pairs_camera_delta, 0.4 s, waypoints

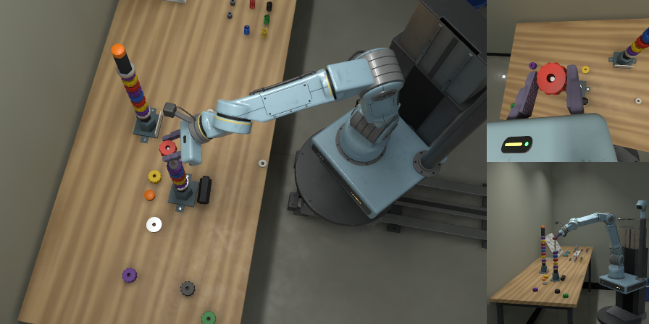R -180 -52 1219, -83 25 50, -7 -93 35, 40. Base. Camera 2211, 1 -34 -94

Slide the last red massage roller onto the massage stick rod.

position x=-1 y=+22 z=+60 grip=-10 | base forward=+0 left=+0 turn_left=+0.0
